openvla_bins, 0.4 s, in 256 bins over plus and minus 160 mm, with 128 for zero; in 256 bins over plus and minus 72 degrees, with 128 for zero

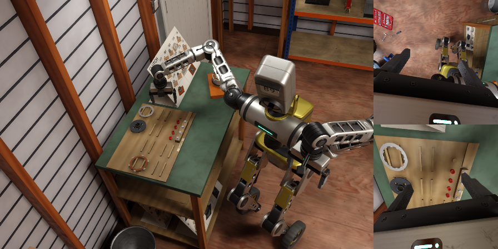R -121 -125 1965, 11 66 75, 99 -4 -11, 110. L 399 167 1220, 10 66 75, -69 -49 53, 110. Base. Camera 1527, -10 -66 -75

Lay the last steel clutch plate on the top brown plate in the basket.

120 128 137 128 128 128 254 128 128 128 128 128 128 255 128 128 128
